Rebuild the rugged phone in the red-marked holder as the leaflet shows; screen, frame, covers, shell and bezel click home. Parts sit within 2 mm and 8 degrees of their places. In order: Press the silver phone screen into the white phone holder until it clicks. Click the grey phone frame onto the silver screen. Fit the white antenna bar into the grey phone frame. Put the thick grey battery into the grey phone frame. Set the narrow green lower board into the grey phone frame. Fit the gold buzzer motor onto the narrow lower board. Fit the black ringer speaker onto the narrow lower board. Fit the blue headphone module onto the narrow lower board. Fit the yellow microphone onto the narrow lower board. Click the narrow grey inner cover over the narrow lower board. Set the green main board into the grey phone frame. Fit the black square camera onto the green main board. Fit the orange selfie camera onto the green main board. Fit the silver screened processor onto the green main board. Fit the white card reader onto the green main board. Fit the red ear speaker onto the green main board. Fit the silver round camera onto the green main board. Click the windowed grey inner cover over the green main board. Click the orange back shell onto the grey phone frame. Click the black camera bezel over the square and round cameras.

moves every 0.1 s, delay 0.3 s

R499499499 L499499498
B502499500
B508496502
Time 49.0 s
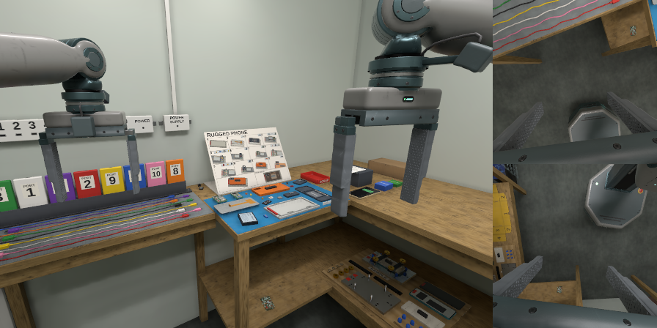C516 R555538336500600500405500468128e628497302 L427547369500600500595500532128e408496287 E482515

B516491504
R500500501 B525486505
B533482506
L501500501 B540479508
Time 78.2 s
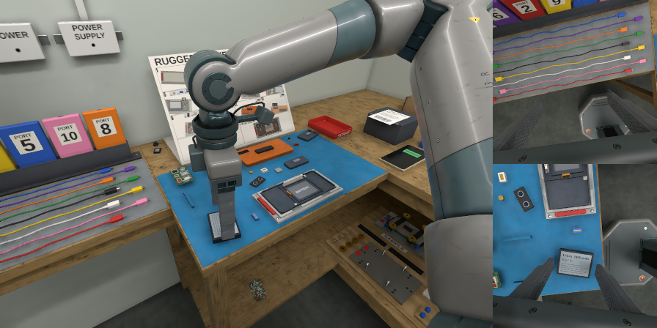C535 R493588335500600500529500404082e574502353 L391540310500600500588500547128e374482228 E472534

R500502499500500500484
hold
hold
hold
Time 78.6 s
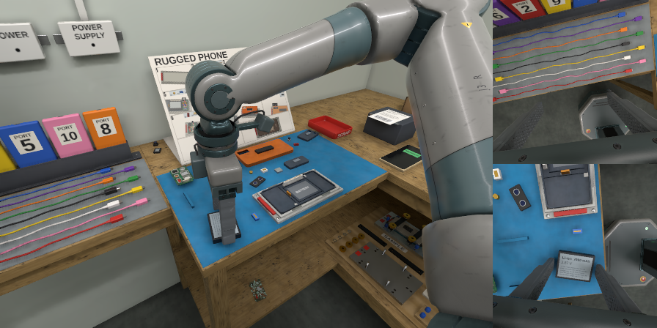C535 R493591335500600500529500404082e574503354 L391540310500600500588500547128e374482228 E472534

R501498499
R501490499500500500495
R502480500500501500500
R508473504501507500500
R517473509501514500500e522489488
R529479515500524500500e534494487
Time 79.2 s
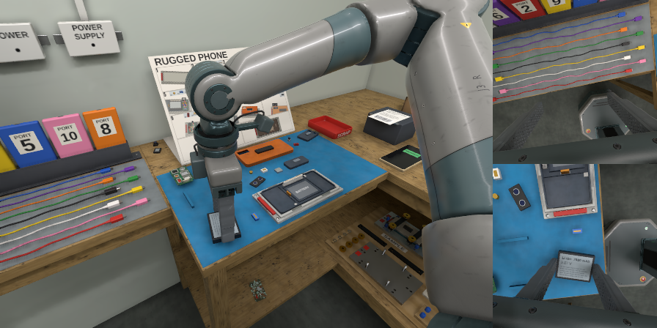C535 R493591335500600500529500404071e574503354 L391540310500600500588500547128e374482228 E472534

R539485521500531500500e544500487
R544492524500536500500e548506487
R547496526500538500500e548510487
R547498526500539500500e547511486
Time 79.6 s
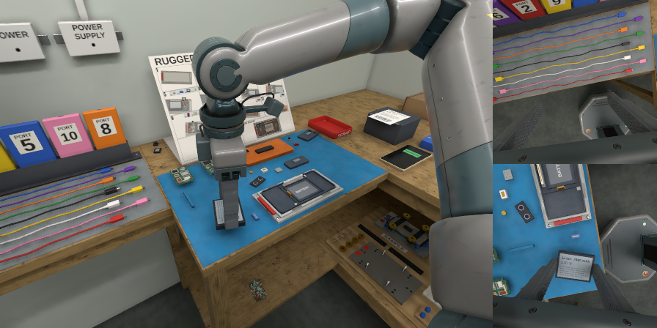C535 R496584337500600500520500402071e580500350 L391540310500600500588500547128e374482228 E472534

R547498526500539499500e546513486
R547499526500539499500e544514485
R548499526501539499500e542518485
R547499526501539499500e541527489
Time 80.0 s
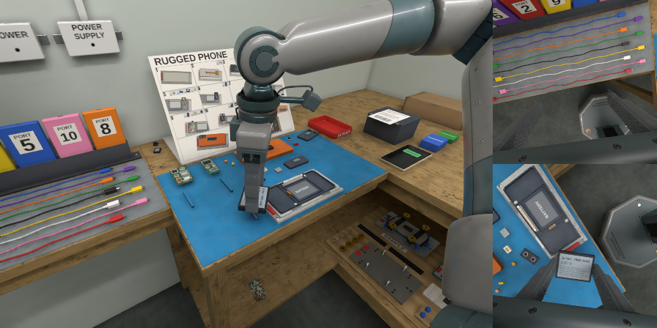C535 R509581344500600500482500402071e596503346 L391540310500600500588500547128e374482228 E472534

R547500525500538499500
R541505522500533500500
R534511518500527500500e526528494
R521510511501517499500e515520498
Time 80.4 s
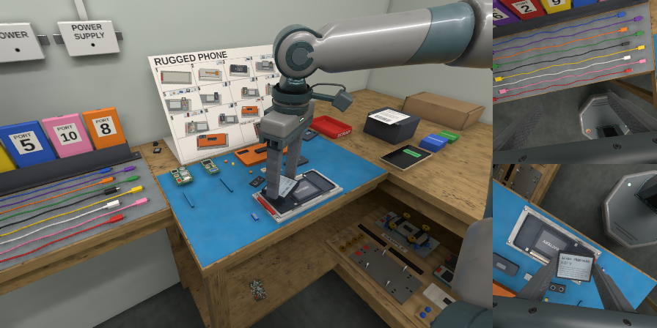C535 R524581353500600500443500418071e610508341 L391540310500600500588500547128e374482228 E472534

R511507505501509499500e507512500
hold
hold
hold
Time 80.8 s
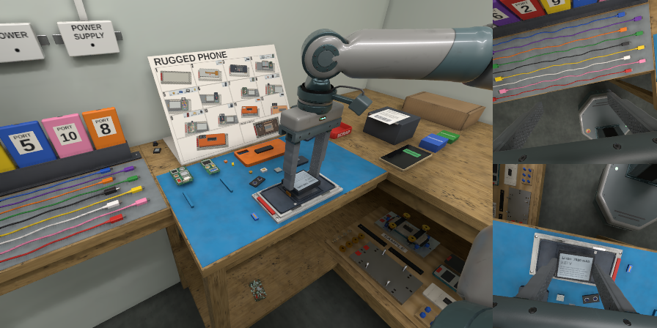C535 R537584360500600500417499445071e620517339 L391540311500600500588500547128e374482228 E472534

R500498499
R500499499
R500502499
R500505499
R500506499
R500506499500500501500
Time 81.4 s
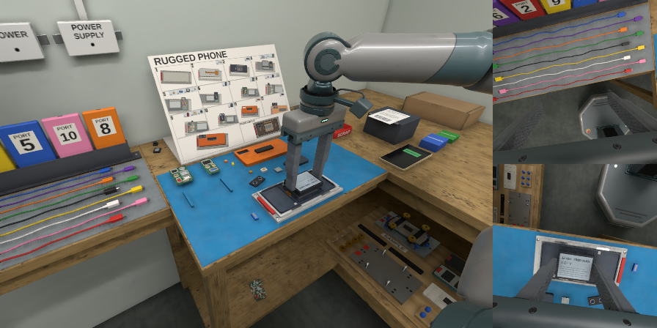C535 R538584361500600500415500447071e620518339 L391539311500600500588500547128e374482228 E472534

R500505499
R500504499
hold
R500501499
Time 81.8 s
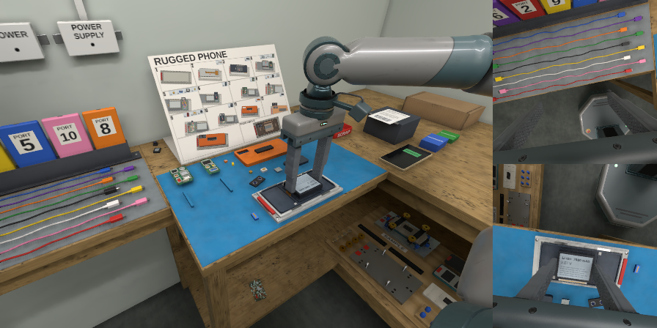C535 R538586361500600500415500447071e620519339 L391539311500600500588500547128e374482228 E472534

R500500499
hold
hold
R500500499500500500510
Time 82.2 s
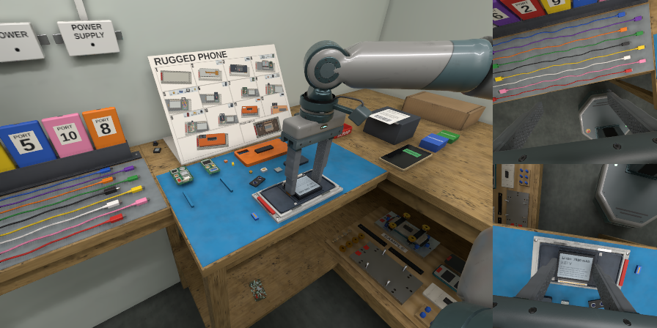C535 R538587361500600500415500447071e621520339 L391539311500600500588500547128e374482228 E472534

R500500499500500500503
R500497499
R500491499
R495486501500496500500
R486485505500490500500
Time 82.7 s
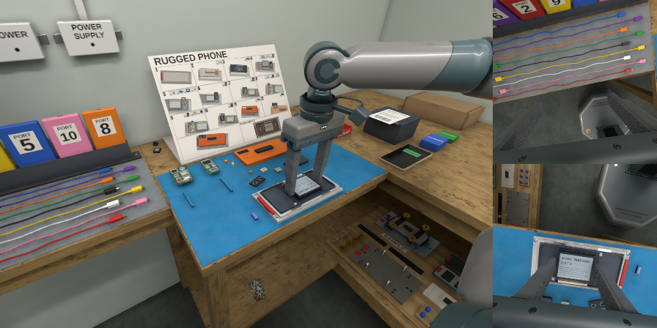C535 R538588361500600500415500447074e621520339 L391539311500600500588500547128e374482228 E472534

R474487510500481500490
R463491515500472500500e461482520
R454494519500465500500e453481523
R449497521500461500500
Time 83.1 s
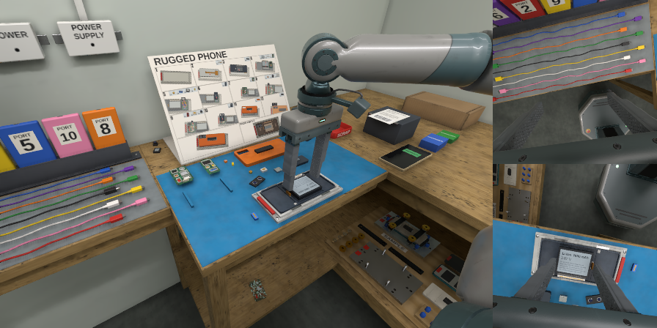C535 R536584362500600500418500442064e619519340 L391539311500600500588500547128e374482228 E472534

R448498522501460500500
R447499522501460500500
R447499522501460500500
R447500522500460501500e446498521
